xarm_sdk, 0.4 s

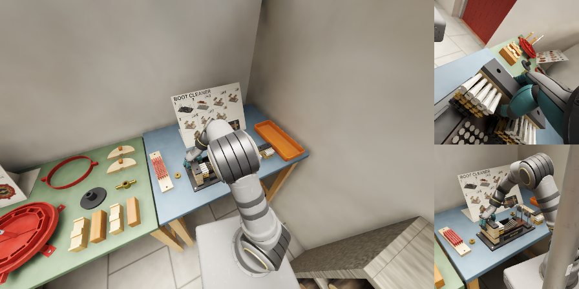R 417 154 87, -1 0 -100, -20 98 0, 24, tips 13 21 104, 19 58 105, 5 58 105. Base. Camera 17 141 657, 66 -16 -74, -23 -97 0
arm.set_servo_cartesian([417.1, 153.7, 87.4, 179.7, -0.3, -168.3])
arm.set_gripper_position(257)
arm.move_thumb(12.8, 20.7, 104.1)
arm.move_index(19.3, 57.6, 104.7)
arm.move_middle(5.0, 57.6, 104.7)
base.move(0.0, 0.0, 0.0)

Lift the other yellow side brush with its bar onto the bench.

arm.set_servo_cartesian([416.6, 153.7, 155.0, 179.7, -0.2, -168.3])
arm.set_gripper_position(99)
arm.move_thumb(14.9, 44.6, 95.4)
arm.move_index(18.8, 45.5, 101.1)
arm.move_middle(4.6, 44.8, 99.7)
base.move(-0.1, 0.1, 0.0)
